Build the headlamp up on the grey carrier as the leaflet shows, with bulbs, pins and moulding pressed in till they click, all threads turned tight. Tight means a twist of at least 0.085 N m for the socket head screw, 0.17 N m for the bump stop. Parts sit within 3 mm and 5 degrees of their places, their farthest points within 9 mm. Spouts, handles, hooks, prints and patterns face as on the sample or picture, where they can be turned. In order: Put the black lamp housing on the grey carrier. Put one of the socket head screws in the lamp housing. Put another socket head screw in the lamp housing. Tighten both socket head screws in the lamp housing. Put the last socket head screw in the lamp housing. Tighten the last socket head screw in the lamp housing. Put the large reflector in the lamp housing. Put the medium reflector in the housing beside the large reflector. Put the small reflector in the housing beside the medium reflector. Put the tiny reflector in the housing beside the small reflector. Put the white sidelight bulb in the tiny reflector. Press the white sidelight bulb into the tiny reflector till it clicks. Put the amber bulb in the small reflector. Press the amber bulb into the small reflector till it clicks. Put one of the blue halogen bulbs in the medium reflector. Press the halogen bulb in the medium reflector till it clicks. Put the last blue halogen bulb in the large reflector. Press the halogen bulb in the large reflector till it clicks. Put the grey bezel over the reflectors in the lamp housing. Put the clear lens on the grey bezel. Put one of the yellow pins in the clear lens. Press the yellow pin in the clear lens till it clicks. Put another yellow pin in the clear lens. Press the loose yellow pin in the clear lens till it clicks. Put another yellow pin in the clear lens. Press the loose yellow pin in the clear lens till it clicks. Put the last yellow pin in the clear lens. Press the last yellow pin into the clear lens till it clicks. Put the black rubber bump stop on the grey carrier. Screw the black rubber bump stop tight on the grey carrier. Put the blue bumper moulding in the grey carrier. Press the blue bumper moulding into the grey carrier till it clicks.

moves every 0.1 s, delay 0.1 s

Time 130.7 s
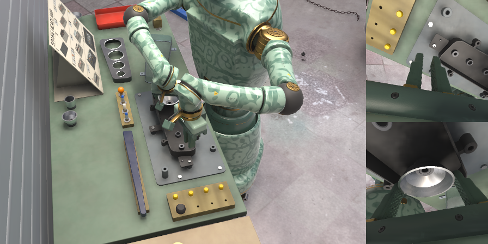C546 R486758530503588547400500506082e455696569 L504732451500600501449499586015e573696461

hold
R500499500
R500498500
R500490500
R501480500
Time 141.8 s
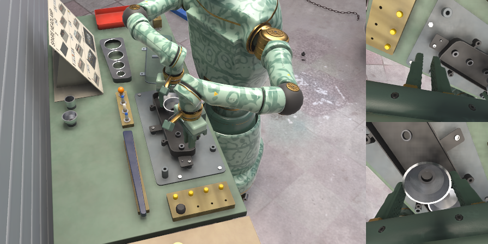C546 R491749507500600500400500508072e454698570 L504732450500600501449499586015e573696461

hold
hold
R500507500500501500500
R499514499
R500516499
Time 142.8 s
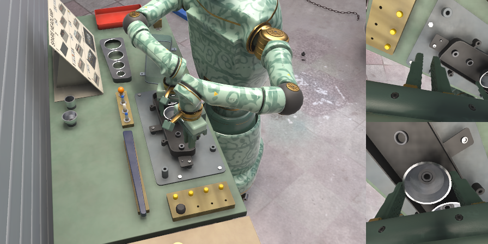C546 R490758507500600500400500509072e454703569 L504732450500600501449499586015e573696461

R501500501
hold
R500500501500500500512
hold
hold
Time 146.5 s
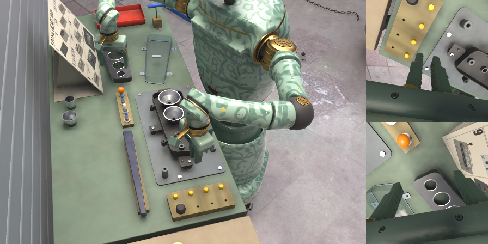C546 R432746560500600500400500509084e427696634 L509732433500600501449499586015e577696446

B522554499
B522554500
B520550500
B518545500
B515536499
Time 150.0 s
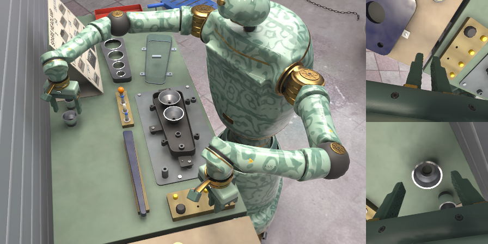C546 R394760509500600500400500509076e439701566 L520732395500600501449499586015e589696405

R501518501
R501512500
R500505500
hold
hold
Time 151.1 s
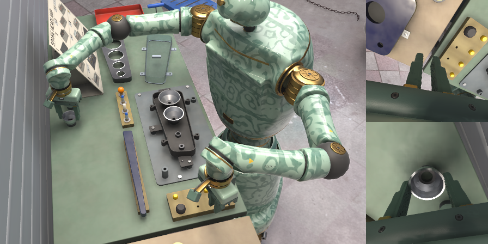C546 R394766510500600499400500509053e439704567 L520732395500600501449499586015e589696405

R501480500
R501466500
R503456500
R515450497
R530453493
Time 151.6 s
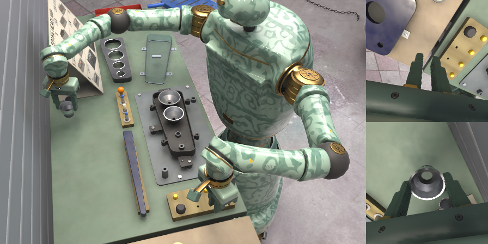C546 R395751509500600499400500510053e439698567 L520732395500600501449499586015e589696405

R546468490
R557484487
R563496486
R564499486
R565500486
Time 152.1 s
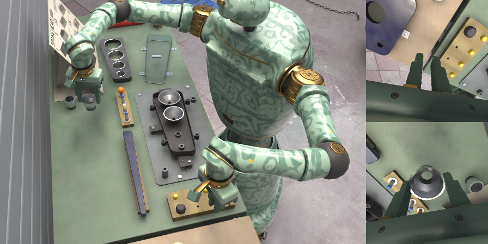C546 R424740503499600499400499509053e439690574 L520732395500600501449499586015e589696405

R565500485
R565500485
R565501486500499499500
R565500486
R565500485
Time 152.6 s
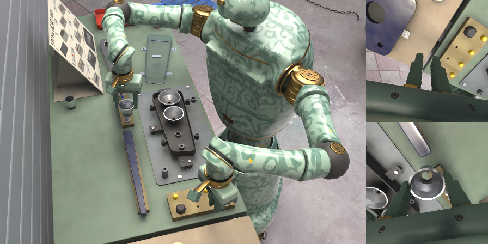C546 R457739496499600500400499509053e440691566 L520732395500600501449499586015e589696405

R565500485e506507463
R565502485
R563508486
R557515487
R540522491
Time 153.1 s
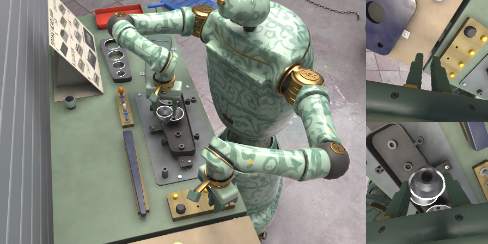C546 R486742490499600500400499509053e443693551 L520732395500600501449499586015e589696405

R521524496
R508517499499500500500
hold
hold
hold
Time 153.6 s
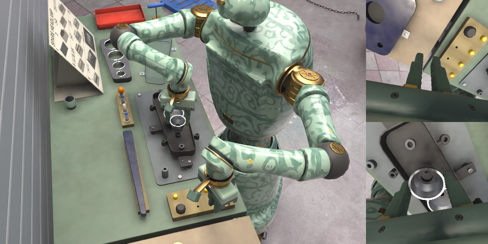C546 R494749489499600499400499508053e446699542 L520732395500600501449499586015e589696405

R500508501500500499500
R501516501
R501518501501501499500
R501515501
R500511500500500500500
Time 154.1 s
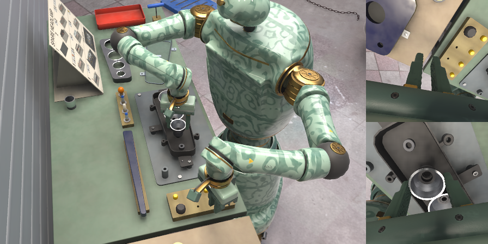C546 R494756489500600500400500509053e446704542 L520732395500600501449499586015e589696405

R500509500
hold
hold
R501500501
hold
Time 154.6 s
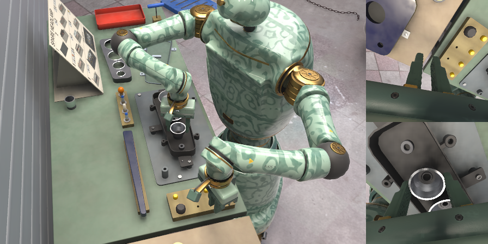C546 R494758489500600500400500509053e446705543 L520732395500600501449499586015e589696405

R500500501500500500513
R500500500
hold
hold
R501498501
R500490501
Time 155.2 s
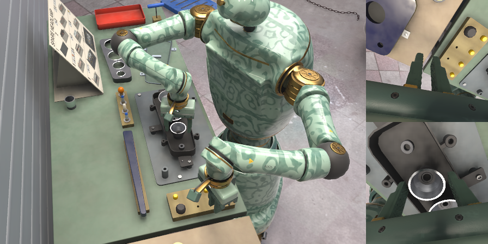C546 R494758489500600500400500509066e446705543 L520732395500600501449499586015e589696405

R498480501
R490472504501499500500
R478470508503499500500
R461480514504498500500
R447492518505497500500
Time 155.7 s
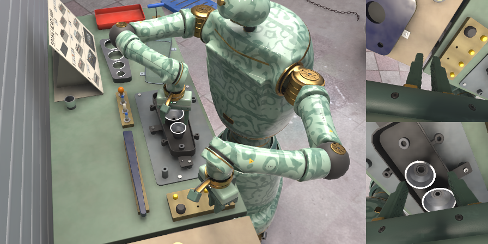C546 R488747491500600502400500508066e444696549 L520732395500600501449499586015e589696405

R439499521505497500500
R438499522505498500500
R439499522505498501500
R439499522505497501500
R438500522505497501500
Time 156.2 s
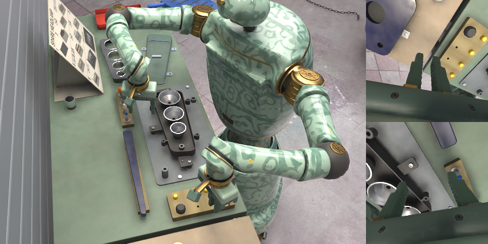C546 R456746501500599511400500503066e440691567 L520732395500600501449499586015e589696405

R438500521505498500500
R439500521505498500500
R438499522505497501500
R439500522505497501500
R439499522505497501500
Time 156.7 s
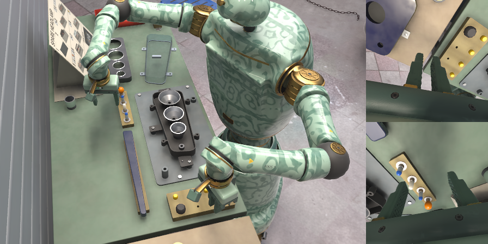C546 R424746511500598519400500498066e440688571 L520732395500600501449499586015e589696405

R440499526505497501500
R444500530505497501500
R450503538505497501500
R457507541505498501500
R471514532505498501500
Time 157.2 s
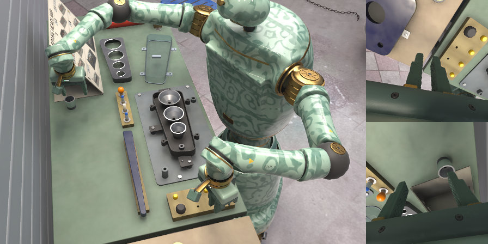C546 R395747527500596527400501494066e440688569 L520732395500600501449499586015e589696405

R486520518
R495515507502499501500
R499506502
hold
hold
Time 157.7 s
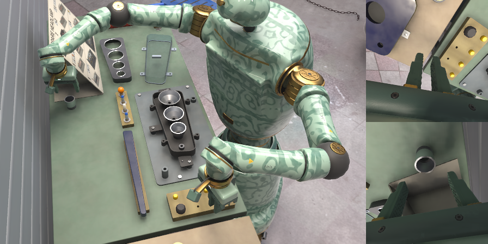C546 R389754533499595531400501492066e439692569 L520732395500600501449499586015e589696405

hold
R500510500500499501493
R500520500
R501525501
R501523501
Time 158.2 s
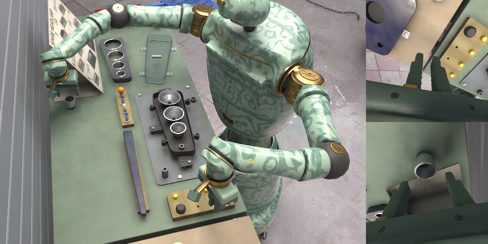C546 R389759533498595531400500491059e439694569 L520732395500600501449499586015e589696405

R501517501
R500511500
R500506500
hold
hold
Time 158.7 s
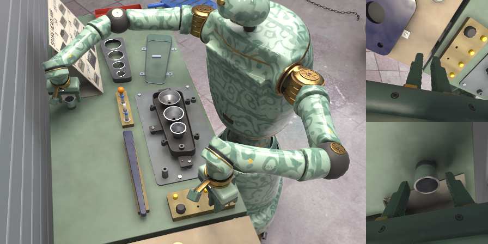C546 R389766533498595531400500491059e439698569 L520732395500600501449499586015e589696405

hold
R500499501500500500476
hold
R501499500
hold
R501495500
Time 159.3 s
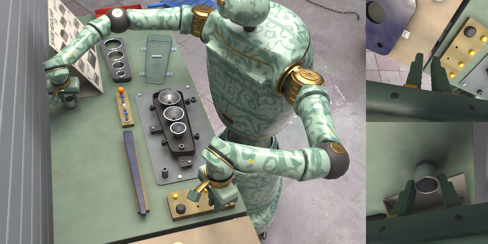C546 R389766533498595531400500491038e439698569 L520732395500600501449499586015e589696405

R500486500
R500474500
R501463500
R507456497e503480504
R517451491e505475505
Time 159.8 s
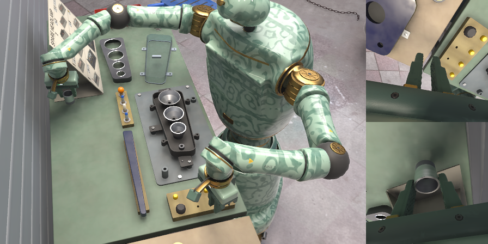C546 R389754533497595531400500491038e439691570 L520732395500600501449499586015e589696405

R531459483
R544475475
R551490471
R554497470
R555500470
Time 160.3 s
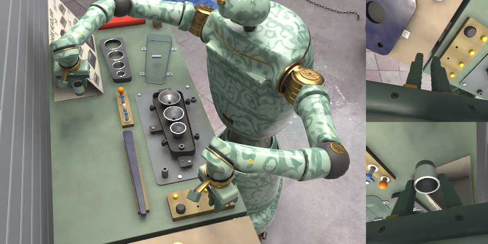C546 R406740524497595531400499491038e441683571 L520732395500600501449499586015e589696405

R556500469
R555501469
R555501469
R556500470
R556500470
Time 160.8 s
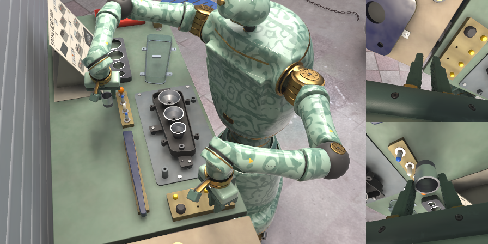C546 R437740507497595531400500491038e443682561 L520732395500600501449499586015e589696405

R556500469
R556501469e509508465
R556501469e512509462
R555500470e515508461
R555500469
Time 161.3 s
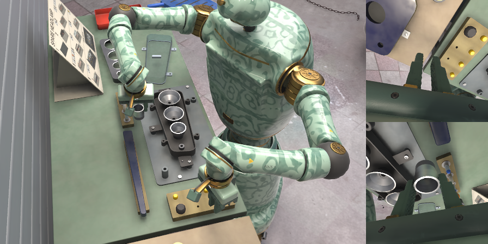C546 R466740492497595531400500491038e449685542 L520732395500600501449499586015e589696405

R555500469
R554504471
R551512473
R540520478
R523525487
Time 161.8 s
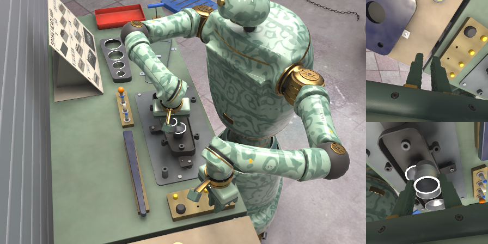C546 R494743477497595532400500491038e462690523 L520732395500600501449499586015e589696405

R510521495
R503511499
hold
hold
hold
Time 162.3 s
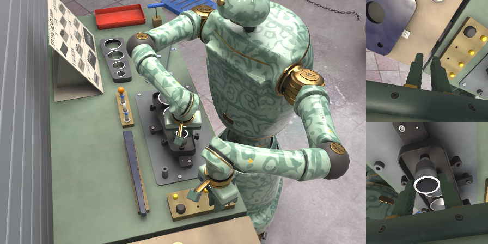C546 R498750475497595531400500491038e463694521 L520732395500600501449499586015e589696405

R499507501
R499514501
R500517501
R500514500e500513498
R500511501
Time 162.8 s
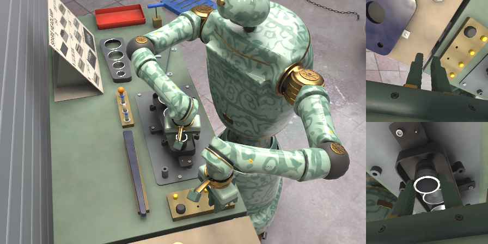C546 R497756475497595531400500491038e463698520 L520732395500600501449499586015e589696405

R501508501
R501505501
hold
hold
R500500500500500501512
hold
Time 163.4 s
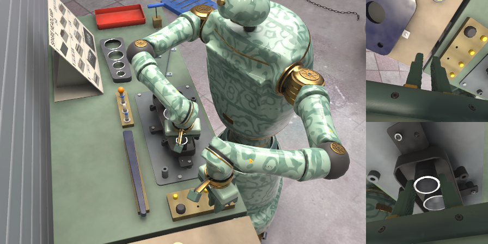C546 R498758475497595531400500491038e463700520 L520732395500600501449499586015e589696405

R500500500500500500500
hold
R500498501
R500490501
R499481502
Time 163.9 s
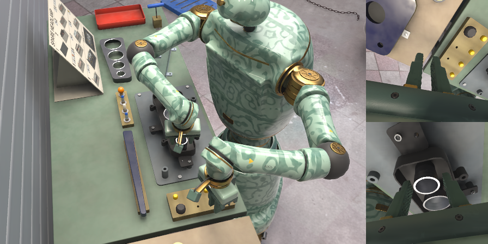C546 R497758475497595531400500491050e463699521 L520732395500600501449499586015e589696405

R494472507498500500500
R486469514496500500500
R472479526494500500500
R461492536494500499500
R455499541494500499500e464505557
